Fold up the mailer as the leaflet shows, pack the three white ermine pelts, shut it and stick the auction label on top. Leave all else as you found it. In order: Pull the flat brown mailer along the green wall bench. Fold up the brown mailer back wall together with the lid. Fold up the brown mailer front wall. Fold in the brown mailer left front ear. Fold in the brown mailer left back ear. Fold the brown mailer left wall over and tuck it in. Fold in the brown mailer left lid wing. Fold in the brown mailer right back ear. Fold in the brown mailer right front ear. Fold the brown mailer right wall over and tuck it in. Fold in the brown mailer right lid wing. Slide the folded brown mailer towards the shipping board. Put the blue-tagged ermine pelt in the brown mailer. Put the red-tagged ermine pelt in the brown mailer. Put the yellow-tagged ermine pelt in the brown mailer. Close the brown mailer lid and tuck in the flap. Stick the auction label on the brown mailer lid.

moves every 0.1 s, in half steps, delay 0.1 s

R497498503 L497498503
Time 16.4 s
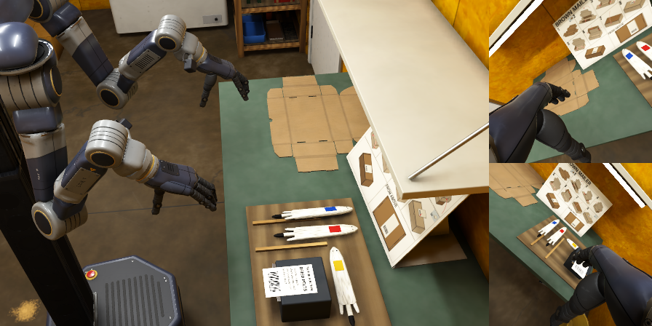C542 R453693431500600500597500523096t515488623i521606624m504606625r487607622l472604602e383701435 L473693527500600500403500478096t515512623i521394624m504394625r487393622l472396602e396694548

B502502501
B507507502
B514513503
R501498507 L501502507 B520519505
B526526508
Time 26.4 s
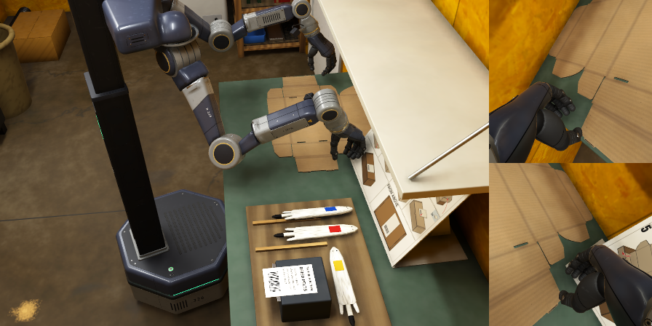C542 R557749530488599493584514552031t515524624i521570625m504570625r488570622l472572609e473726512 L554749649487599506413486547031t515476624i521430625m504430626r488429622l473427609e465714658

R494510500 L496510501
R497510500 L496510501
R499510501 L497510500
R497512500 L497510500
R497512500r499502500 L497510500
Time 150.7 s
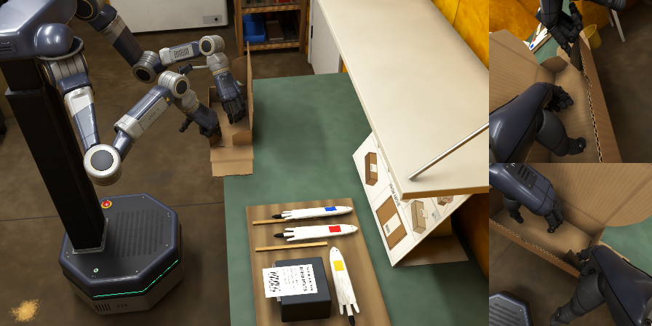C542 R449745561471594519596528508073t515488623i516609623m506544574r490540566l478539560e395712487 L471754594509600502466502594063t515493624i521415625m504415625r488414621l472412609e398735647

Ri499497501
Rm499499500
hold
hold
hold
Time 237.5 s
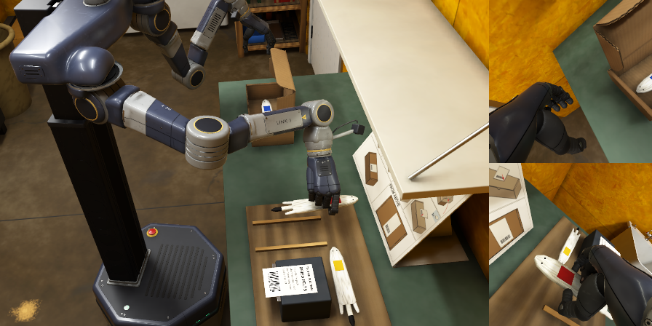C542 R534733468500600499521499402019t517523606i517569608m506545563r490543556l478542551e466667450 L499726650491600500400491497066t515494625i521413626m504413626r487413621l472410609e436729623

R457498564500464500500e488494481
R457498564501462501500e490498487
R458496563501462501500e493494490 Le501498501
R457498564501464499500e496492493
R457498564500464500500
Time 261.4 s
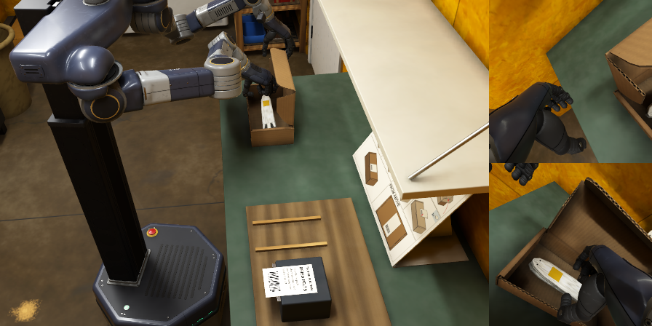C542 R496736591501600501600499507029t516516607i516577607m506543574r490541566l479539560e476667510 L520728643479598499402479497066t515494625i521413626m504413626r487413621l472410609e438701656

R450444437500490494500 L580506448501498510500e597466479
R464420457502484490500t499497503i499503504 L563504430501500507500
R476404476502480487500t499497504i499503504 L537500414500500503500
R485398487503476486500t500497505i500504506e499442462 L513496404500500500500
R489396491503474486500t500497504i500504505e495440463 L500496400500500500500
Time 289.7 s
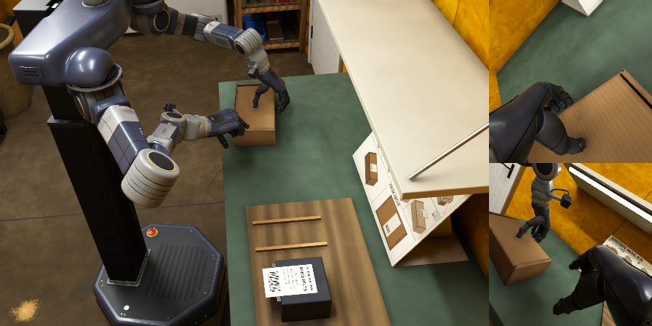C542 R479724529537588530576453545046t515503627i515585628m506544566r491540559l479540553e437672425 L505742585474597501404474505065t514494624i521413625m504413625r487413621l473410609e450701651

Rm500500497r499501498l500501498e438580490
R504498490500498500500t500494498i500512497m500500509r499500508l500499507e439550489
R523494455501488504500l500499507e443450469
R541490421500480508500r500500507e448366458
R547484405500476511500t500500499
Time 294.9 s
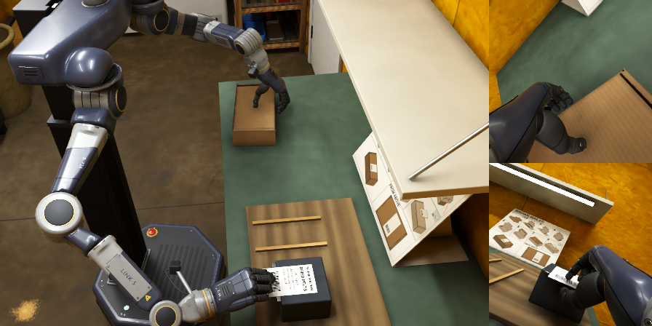C542 R497737410569561539564423505005t515531624i516558626m506544575r490541566l479539559e390691423 L505742585474597502404474506065t515493625i521413625m504413625r487413621l473410609e450701651

Rt500504500i501493499
Rt500504500i501494499
Rt500504500i500498499
Rt500505500
Rt500506500
Rt500503499i501496499
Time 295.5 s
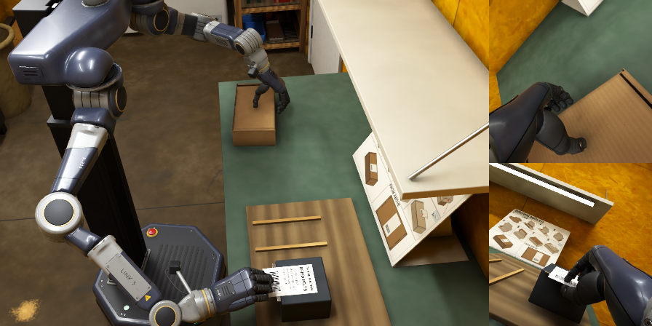C542 R496737410569561539564423505000t515535625i516554626m506544575r490541566l479539559e390691423 L505742585474597502404474506065t515493624i521413625m504413625r487413621l473410609e450701651

Rt500508497i501490497m500500498r500500498l500500499
Rt501512495i503485494m500500497r500500497l500500497
Rt501514495i503484494m500500497
Rm500500497r500500497l501500497
Rm500500497r500500497l501501498 Lt505495500
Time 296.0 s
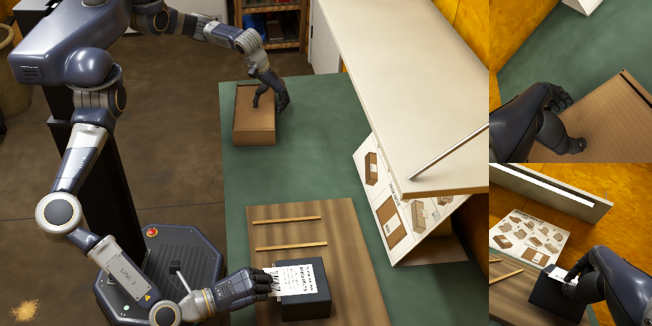C542 R496736410570560539564423505000t516538624i518552626m506544572r490541563l479539557e390691423 L505742585474597502404474506065t515493624i521413625m504413625r487413621l473410609e450701651

Rm500500497l501501498
Ri500486494m500500497r500500497l500500498
Rm500500497l500500498
R497500503m500500497r500500497l500500498 L499504499t505494500m500501500
R493494501 L503490500
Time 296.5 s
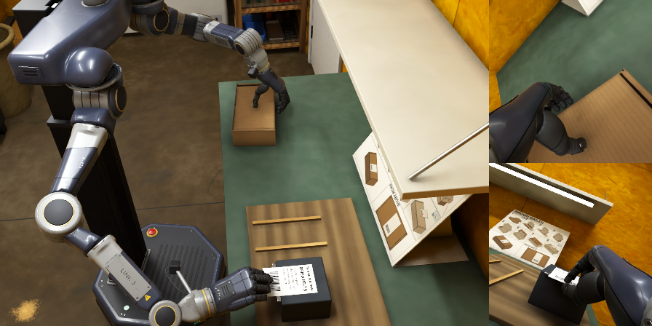C542 R496736410570560539564423505000t515538624i516552625m506544567r490540559l479540553e390691423 L505742585474597502404474506065t515493624i521413625m504413625r487413621l473410609e450701651

R489486500t502512496m500500497r500501498l500501498e486480497 L508476503t503494500i500503500m500503500r500503500l500503500
R483480500 L508470509t498496500m500502500l500504500
R477474500500500500500 L501472516t496494500i500506500m500503500r500505500l500505500
R476468501t502508497i502489495m500501499r499501499l500501499 L498474518t497499500i500503500m500503500l499502500
R479466501t501503499i501494498 L501478518t498498500m500501500r500506500l500505500
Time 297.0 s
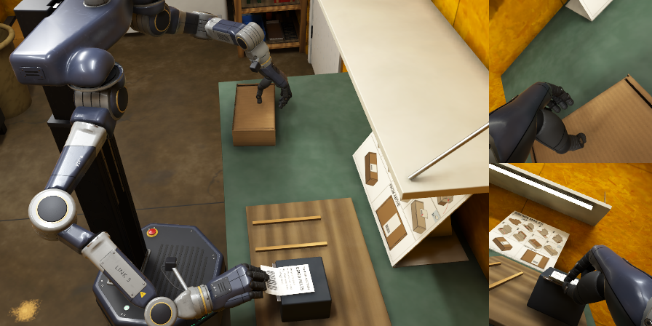C542 R493732410570560539564423504000t515540623i517550625m506544564r490541557l479541551e384686423 L506736587475597501403475505053t516485624i521418625m504416625r488417621l473415609e451699652

R480464500t502502499i501496498m500501500r499501499l500500501 L503480517t500494500i500503500m500503500r500504500l500504500
R479462501t501503499m500500501r500501500 L503480517t500497500i500505500m500505500r500505500l500504500
R475454500r500501501 L503478517t500498500i500505500r500504500l500503500
R470446498i500497499m500500501r500500501 L501480516i500504500m500505500
R470442501 L500488511t500498500i500501500m499500500
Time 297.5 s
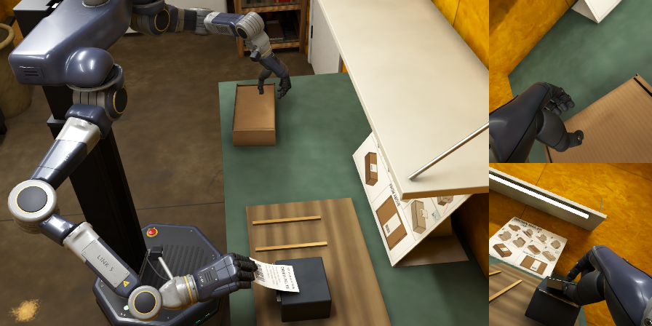C542 R487721409569561539564424504000t515539623i517550624m506545564r490543557l478541552e376678423 L507731591475597501403475505044t515482624i521423625m504422625r488424621l473421609e450696654

R472446502 Lt500492499i500503499m500501499
R482466501 Lt500499500i500502500m500501500
Lt500502500i500501500m500502500
Li500499501
Li500499500
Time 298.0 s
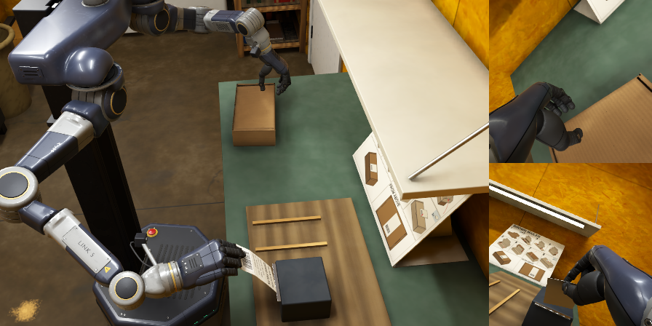C542 R483712409569561539564423504000t515539623i517551625m506545564r490542557l478541552e372674424 L508730592475597501403475505040t515480624i521426625m504424625r488424621l473422609e450696654

hold
hold
L497500503
R497498503 L499500504
L499500504
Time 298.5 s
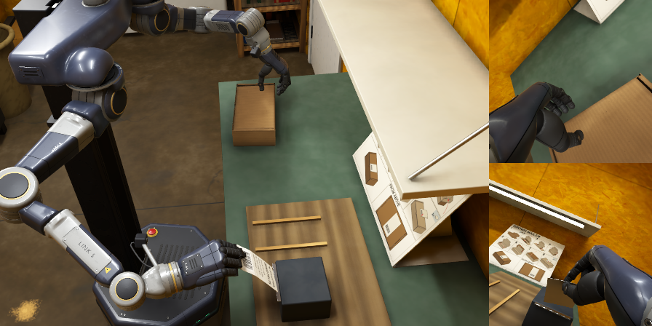C542 R483712409569560539564423504000t515539623i517551625m506545564r490542557l478541552e372674424 L508730592475597501403475505041t515481624i521425625m504425625r488424621l473422609e450696654

hold
hold
R512494544500498500500
R527490588500496500500
R532490605e489500505
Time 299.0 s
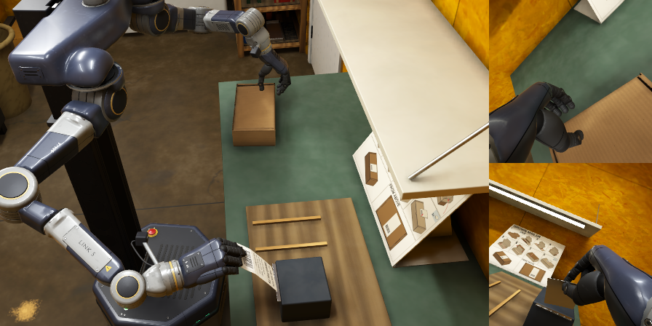C542 R485711416569560540564423505000t515539623i517551625m506545564r490542557l478541552e370674425 L508730592475597501403475505041t515481624i521425625m504425625r488424621l473422609e450696654

R531488607500496500500t502503499m500500501l501500501
R531488604500496500500
R532490602500496500500
R531490604500496500500t502504499i501495498
R528490604500496500500t502503500i501496499
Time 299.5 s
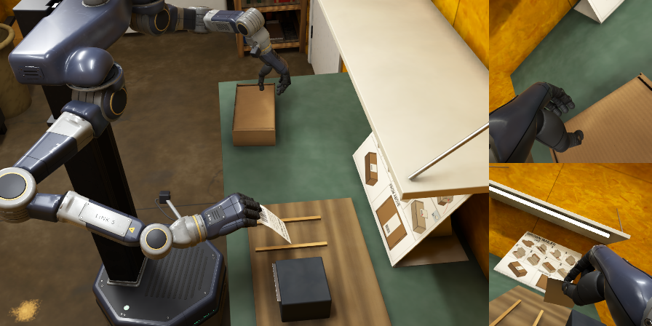C542 R494709445567561542564424507000t516539623i517550625m506545565r490542558l479541553e371677425 L508730593475597501403475505041t515481624i521425625m504425625r488424621l473422609e450696654

R528490604
R525492604499498499500t501504499
R519494606i500495498
R517494606501498499500t501505498i500494498
R511496606
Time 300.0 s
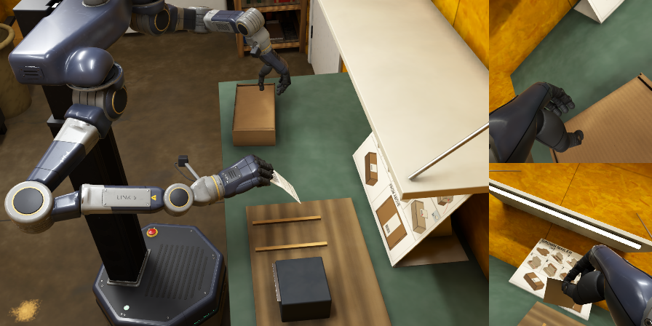C542 R501707474567561544564423509000t516538624i517550625m506545565r490542558l479541553e379689425 L508730593475597501403475505041t515481624i521425625m504425625r488424621l473422609e450696654

R505500609500500500500t502505499i501495499
R500502609500502500500
R497504609500504500500t502506498i501495498
R493506607500504500500t502505498
R488508609500504500500t502506498
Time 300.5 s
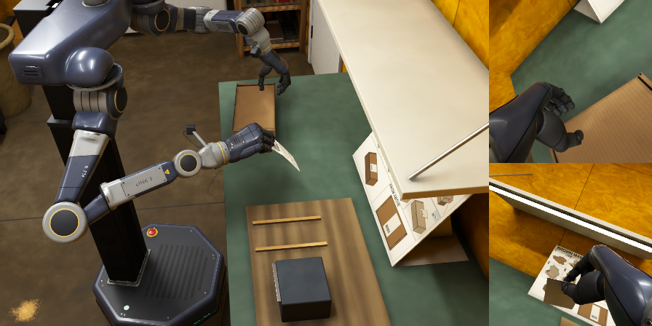C542 R502707503567560543564423507000t516538624i517550625m506545565r490542558l479541553e388714439 L508730593475597501403475505041t515481624i521425625m504425625r488424621l473422609e450696654

R481510607499506501500i501494498e518584599
R478510607499506501500t502507498i501493498m500500499e518566594 L497498503t500498500i500503500m500503500r500503500l500503500
R476510607500506500500t501509498i501492497r500501499l500500499e524548580 L496496513499500496500t500496500i500502500m500501500
R476512604500506500500t502510497i502490496m500500498e534536564 L495494524497500494500t500497500i500503500m500503500r500503500e473498515
R474510606500506500500t502512496i502489495r500501498e543528559 L495494530497500494500t500499500i500501500m501500500r500503500l499504500
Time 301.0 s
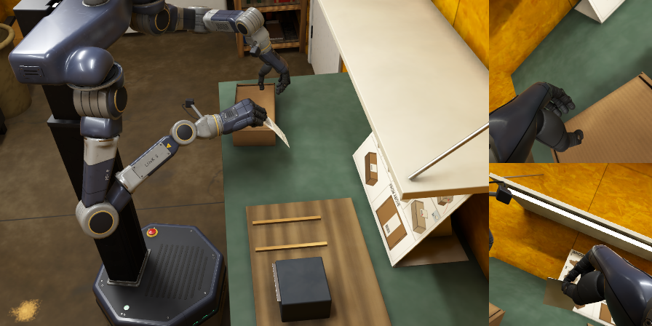C542 R498710533570561539564424504000t516539624i517550625m506545564r490543557l478541552e395731463 L507729595477597501403477506037t515479624i521427625m504426625r488427621l473424609e446696656

R474510606499508499500i502488495e544526566 L495492530497500494500t500496500i500503500m500502500r500505500l499506500
R476510604499508499500t502512496i501487495l500501499e536524577 L494492528496500496500i500505500m500504500l500505500
R476510604500506500500t502513496e517520592 L494492528496500496500r500505500l500505500
R476512604500506500500t502511497i502489496e491514606 L495492530497500494500t499497500i500505500m500504500r500504500l500504500
R474512603501506499500t502507498i501494498m500500499e467506615 L495492530497498494500t499497500i500505500m500504500r500505500l500505500
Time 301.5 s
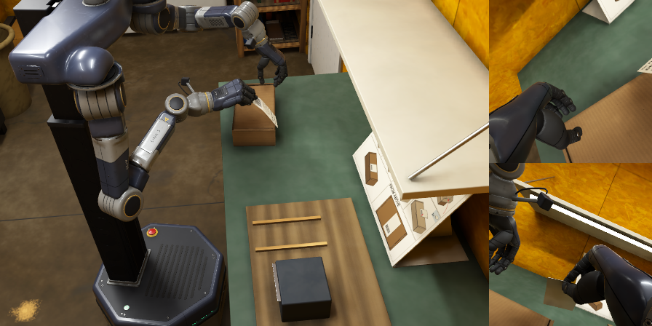C542 R492713562572561534564424500000t516539624i517549625m506545563r490543556l478542551e401737486 L507728603482598497402482506028t516475624i521432625m504431625r488433621l472431609e436697659

R479516593501506499500t502506498i501496498m500500501r500500501l501499501e452494611 L494492528497498494500t500496500i500505500m500504500l500504500
R482524582500504500500e450486593 L492494527497500494500t500496500i500505500m500504500r500505500l500505500
R492526558r500499501e469486563 L492494527497500494500t500496500i500505500m500505500
R499528537i500497499m500500501r500499501l500500501 L495492527497500494500t500496500i500505500r500505500l500505500
R505530526 L495492521496500496500t500496500i500505500m500505500r500504500
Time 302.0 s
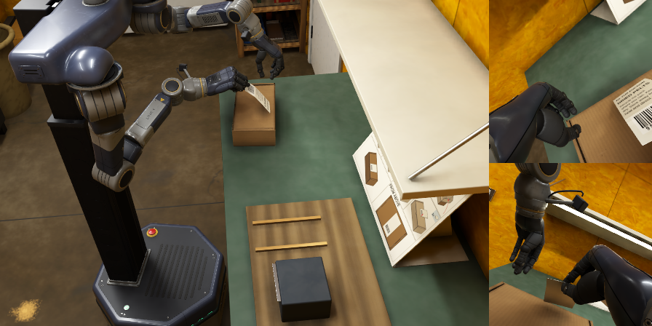C542 R488720585574560530564423497000t516537625i517548625m506545564r490542557l478541552e391735508 L506726612488599494401488506014t515469624i521441625m504438625r488441622l472439609e427698661

R502532523 L494496511496500496500t500496500i500505500m500505500r500505500l500506500
R490534515 L493502487499500496500t500496500i500505500m500505500r500505500l500506500
R477534505e492500491 L492510460499500496500t500496500i500506500m500505500r500505500l500506500
R475536500 L493516429t500496500m500505500r500504500
R477540497 L493518415t500496500m500505500
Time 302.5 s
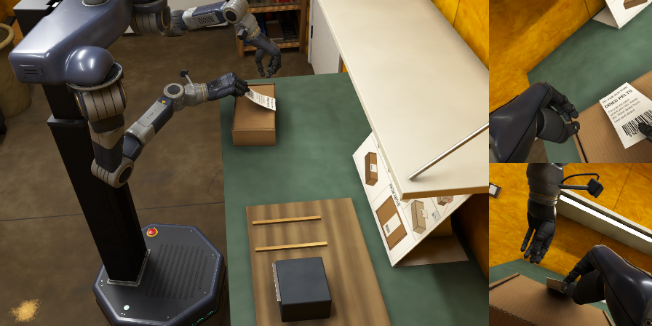C542 R486729589574560531564423497000t516538624i517549625m506545565r490542558l478541552e390734507 L505727608491599492401491506003t515463624i521447626m504444625r488447622l472446609e427702658

R483542497 L494512442t500496500m500504500
R486538500 L497504480t500495500m500503500
R490524501 Lt500497499i500502499m500501500
Lt500493497i499505498m500502499
Lt500495498i499504498
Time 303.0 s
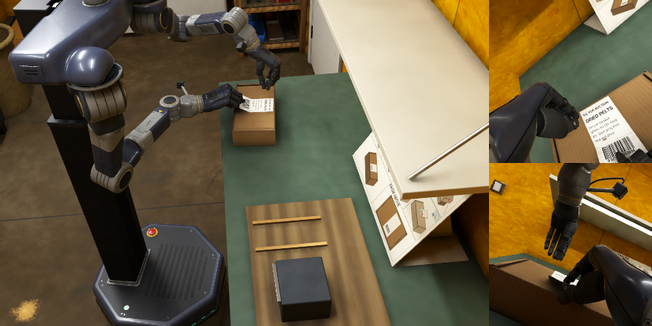C542 R482738589574560531564423497000t516538624i517549625m506545565r490542558l478541552e391735504 L504730598491599492401491506000t515459624i521449626m504449625r488449622l472447609e431704657

hold
Lt501496499i500503499
hold
R499500496 L497498497
R499500496 L497498494
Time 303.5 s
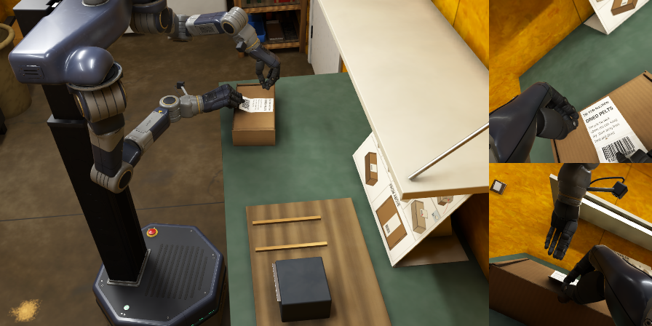C542 R482738589574560531564423497000t516538624i517549625m506545565r490542558l478541552e391735504 L504730598491599492401491506000t515459624i521449626m504450625r488449622l472447609e431704657

hold
hold
L499498499
hold
hold
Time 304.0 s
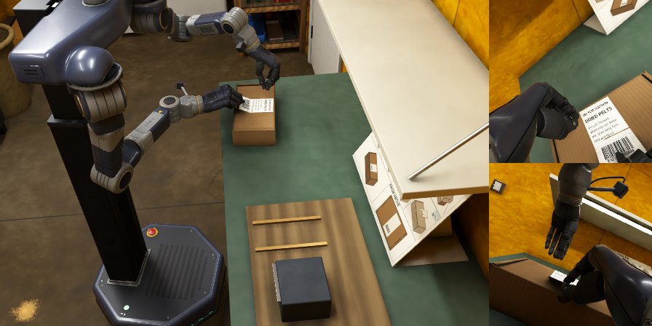C542 R482738588574560531564423497000t516537624i517549625m506545565r490542558l478541552e391735504 L504730598491599492401491506000t515459624i521449626m504450625r488449622l472447609e431704656

L496512465e520504492
L494526433e539514479
L494532439e529518478
L496532465
L497530486
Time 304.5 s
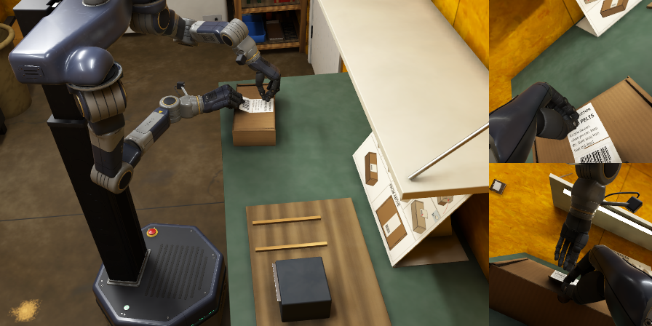C542 R483738588574560531564423497000t516537624i517549625m506545565r490542558l478541552e391735504 L504737586491599492401491506000t515459624i521449626m504450625r488449622l472447609e437707652

R499500499 L496526496
L496514499
L496510499t501496499
hold
Lt501497499i500502499
Rt501506498i500498499
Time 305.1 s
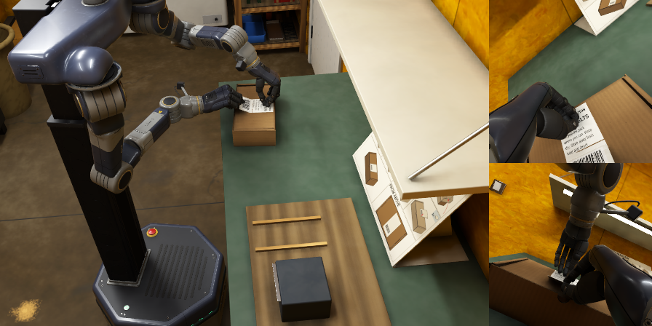C542 R483738588574560531564423497000t516537624i517549625m506545565r490542558l478541552e391735504 L504739586492599492400492506000t515459624i521450625m504451624r488449622l472447609e435709652

R499498499t500502500i500499500
Rt500499500i500501500 Li500501500
Rt500498500i499503501
R499498499t500497499i499504501
Rt500496500i499505502
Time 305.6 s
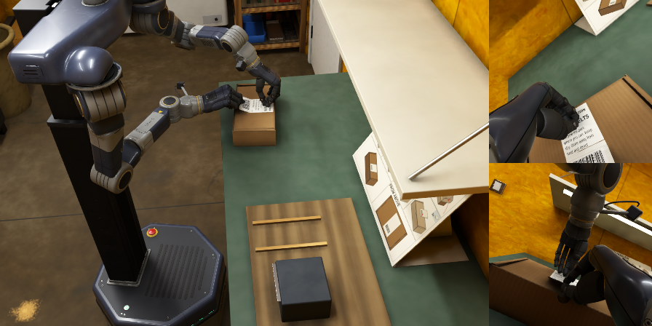C542 R483738588574560531564423497000t516536625i517550625m506545565r490542558l478541552e391735504 L504739586492599491400492506000t515460624i521450625m504451624r488449622l472447609e435709652

Rt500496500
Rt500496501 Lt500496499
Rt500493500i500505500m500500501r500500501l500499501
Rt499493501i499506500m500499505r500500503
Rt499492501i499505500m500499503r500499504l501498503
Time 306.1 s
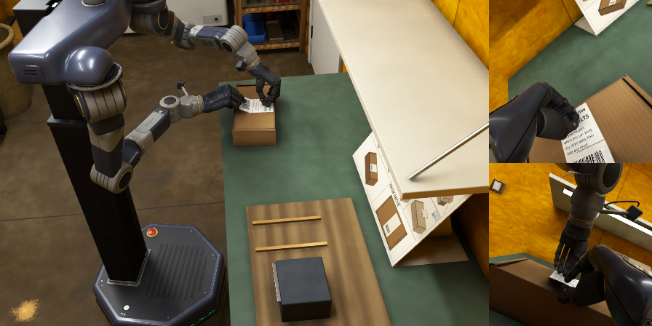C542 R483738588574560531564423497001t516534624i516555626m506545565r490542558l478541553e391735504 L504739586492599492400492506000t514460624i521451625m504451624r488449622l472447609e435709652

Rm500500502r500500504l501498503
Rt499490501i500503500m500499504r500500503l501498503
R497498500t498489501r500500502l500500502
R494498500t498487501m500499504r500500502l500500502 Lt501497499
R476500501t498487501m500500502
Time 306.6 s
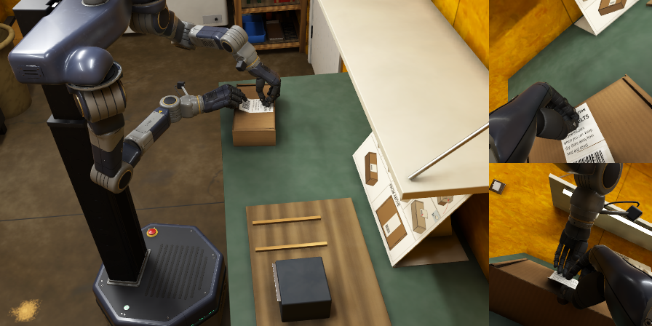C542 R483737588574560531564423496006t516531624i516560626m506543572r490542563l479539557e391735504 L504739586492599492400492506000t514460624i521451625m504451624r488449622l472447609e435709652

R456502501t498487501i499501500m500501502r500500502l501500502
R448504503t499486501r500499501 Lt501493497i500499500
R446506505t500484502i500502500r500499501 Lt502487496i500501500m500500501
R455522505499500501500t500483502r500499501 Li500501499
R472542502t500484502
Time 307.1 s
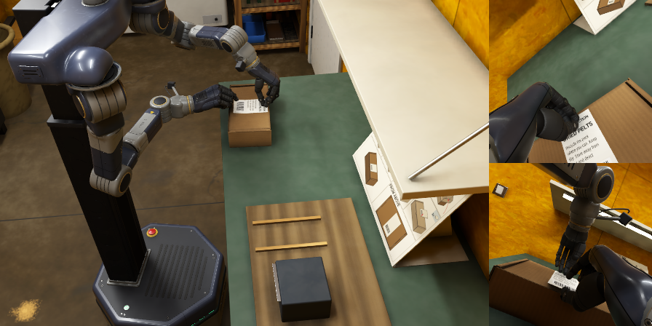C542 R472738588574560531564423496014t514524624i515562626m507544574r490541565l479539559e391736499 L503739586491599492401492506000t514461624i521453624m504453624r488450621l472447609e435709652

R490546498t501504500
R504544499t501513500 L499508501i499502499
R509530497t501515499i500498499 L487508501
R510524496 L473508501t502490497
Ri500490498 L467510504
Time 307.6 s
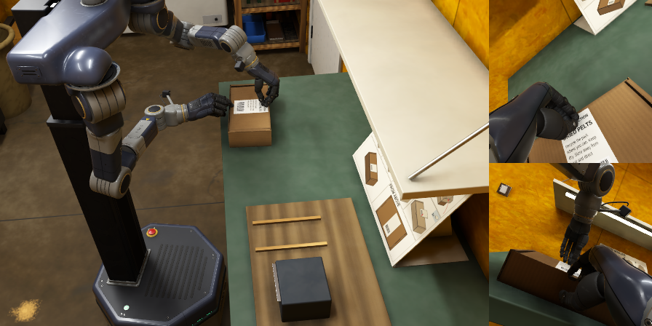C542 R469745589575559531562422496014t515528624i515571627m507544574r490540566l479539559e392736499 L501739586492599492400492506000t514459624i521450625m504452624r488449622l472447609e433709652

Ri500488498 L467510504
Ri500486498 L467508501
Ri501484497 L466508499
Ri501483497 L467508501e472496508
Ri502481496 L467508501t502494498i500503499m500499500
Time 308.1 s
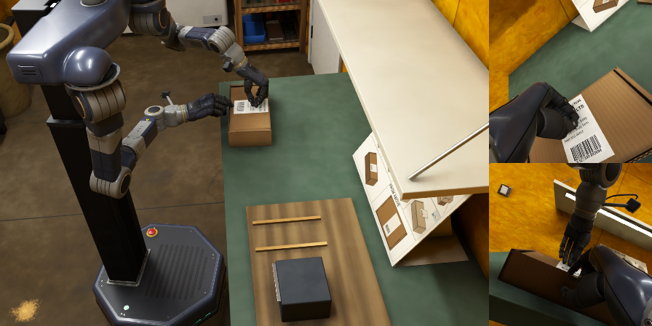C542 R469745589575558531562422496012t515531624i515571626m507544574r490540566l479539559e392736499 L493739587492599492400493506000t514459624i521450625m504452624r488449622l472447609e425710653

Ri502480496 L466508502t502496499i500502500
Ri502479495 L466506502t501497499i500501500
Ri502478495 L469508502
Ri503477494 L470508501i500502499
Ri503476494 L482506501
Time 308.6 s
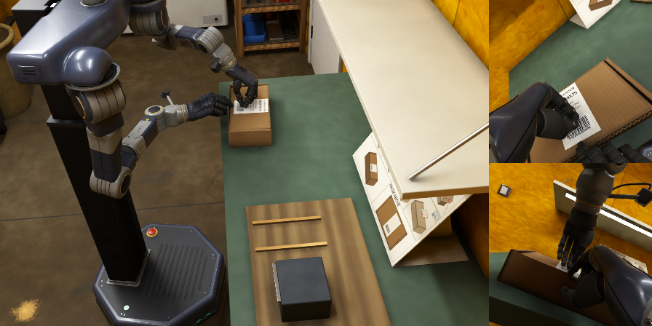C542 R469745589575558531562422496011t515531624i514569627m507544574r490540566l479539559e392736499 L484739587492599492400493506000t514459624i521450625m504450624r488449622l472447609e417708655

Ri503476493 L494506500
Ri503475492
Ri504474492
R507520493i504474491 L499504499
R492506483i505473491 L497494497500496503500
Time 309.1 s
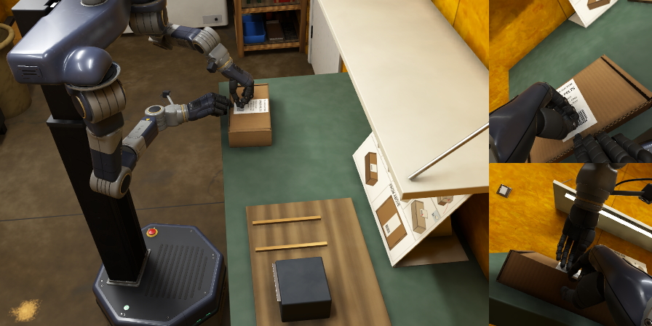C542 R470745589575558531562421496010t515531624i514568626m507544574r490540566l479539559e392736499 L482739587492599492400492506000t514459624i521450625m504450624r488449622l472447609e416708655

R476486467i505472490 L496484493501492501500
R474468444 L486484491500494500500
R480456425t500499500i502484493 L477492494500496500500
R494448416i499501500 L480502497e491488508
R507448421t500497501i496520507 L487512498e494480514
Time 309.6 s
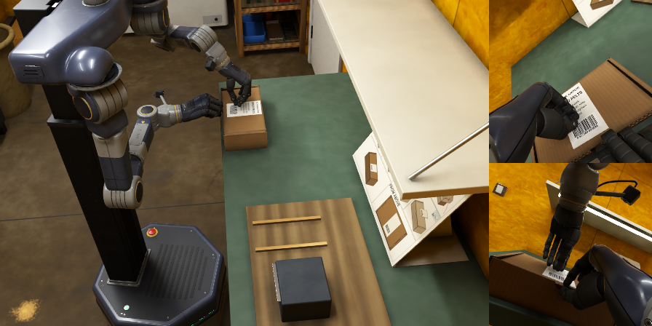C542 R465737576574560531564423497000t515530624i519542618m507544574r490540566l479539559e412736480 L479737586492599491400492501000t514459624i521449625m504450624r488449622l472447609e417709654

R512460435t500497500i496523507 L494518500e497480514
R511472451i497518505 L497516500e498482513
R511480462t500496500i499511502 L494510500e500488508
R510486468t500498500 L494510500e500496503
R512490472t500495500i500506500 Le499500499
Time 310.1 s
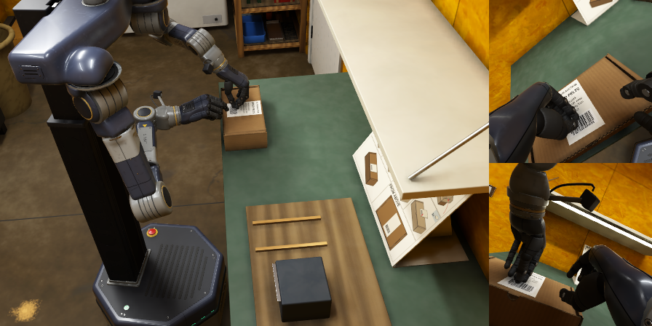C542 R469728560574560530564423497015t515525624i515568626m507544574r490540566l479539559e426730468 L478739586492599491400492502000t514459624i521450625m504451624r488449622l472447609e416705657

R512490475t500498500i500503500
R510490476t500494500i500506500
R509490475t500497500i500503500
R509490475t500494500i500506500
R512490475t500497500i500503500
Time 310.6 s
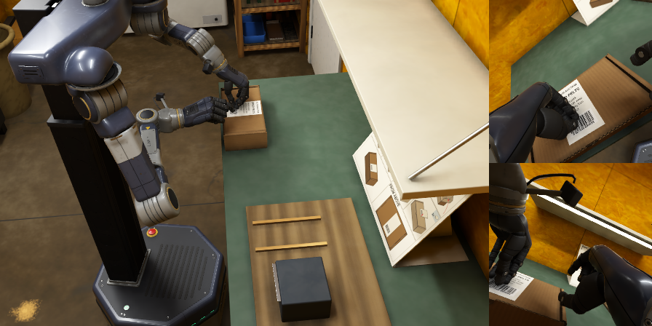C542 R472726553574561530564423497024t515520624i515574626m507544574r490540566l479539559e431725462 L479739586492599491400493502000t514459624i521450625m504451624r488449622l472447609e416705657

R510490476t500493500i500506500
R509490475t500497500i500503500
R509490475t500493500i500506500 Lt501497499
R509492478
R506494486
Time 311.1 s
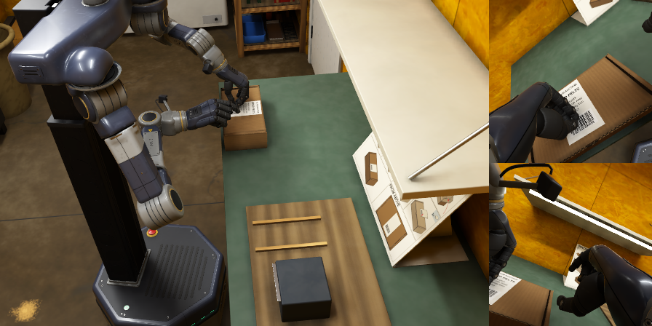C542 R475723547574561530564424497034t515513624i515581626m507544574r490540566l479539559e434720455 L479739586492599491400493501000t514460624i521450625m504451624r488449622l472447609e416705657

Rt500499500
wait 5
R499500501
hold
hold
hold
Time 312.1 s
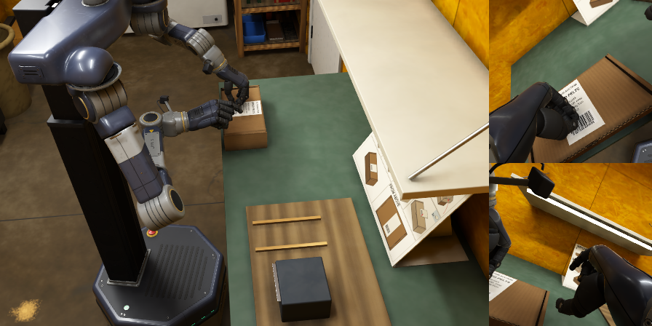C542 R476723546574561530564424497038t515511624i515583626m507544574r490540566l479539559e434720454 L479739586492599491400493501000t514460624i521450625m504451624r488449622l472447609e416705657

L507510502
L518508502
L527508502m500499501
L530506502t502491497i500501500m500500501
L531506503t502489496i500502499
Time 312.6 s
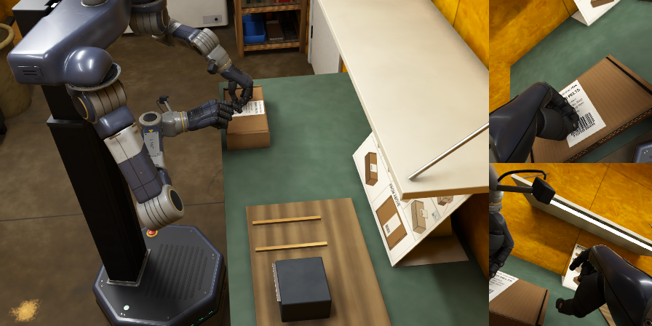C542 R476723546574560530564423497038t515511624i515583626m507544574r490540566l479539559e434720454 L483739586491599491400492502000t514461624i521453624m504452624r488450621l472447609e421706656

L531506503
L530504502
L527502502t502489497
L517492500
L504480499i499503499
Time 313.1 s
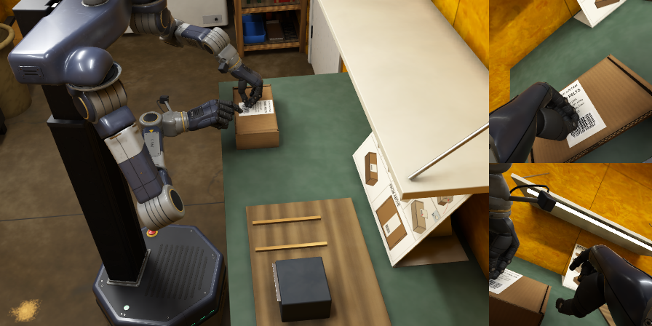C542 R476723546574561530564424497038t515511624i515583626m507544574r490540566l479539559e434720454 L491739587491599491400491501000t514458624i521451625m504451625r488449622l472447609e426707655

L492474494500498500500t502491497m500501499
L483476491500496500500
L473486484500492500500
L468494478500490500500
L478498483500492500500t502495498i500504499m500501500
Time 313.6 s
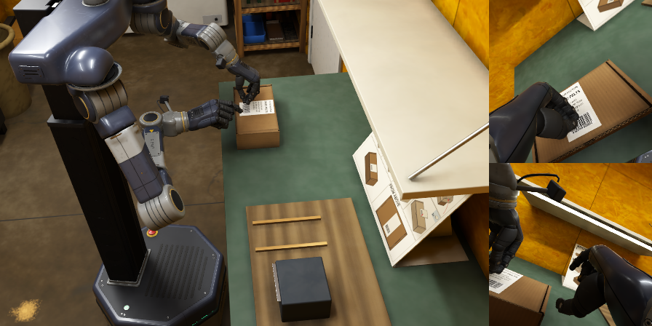C542 R476723546574561530564423497038t515511624i515583626m507544574r490540566l479539559e434720454 L486734584491599491400491496000t514458624i521450625m504451624r488449622l472447609e430709653

Lt501498499i500502499m500500501
Li500502499
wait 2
Lm500500499
L497500500
L497502500
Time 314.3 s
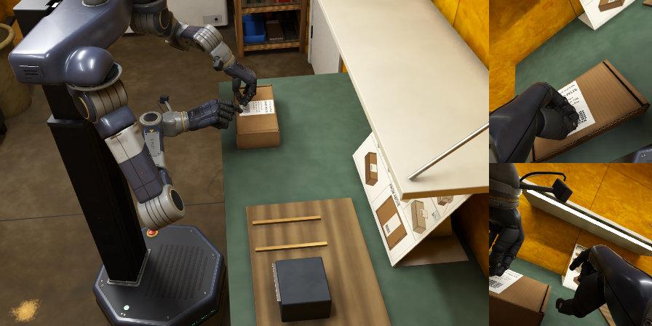C542 R476723546574561530564424497038t515511624i515583626m507544574r490540566l479539559e434720454 L485734583492599491401491495000t514459624i521450625m504450625r488449622l472447609e430709653

hold
hold
hold
L492508500501502499500
L483516500501504499500
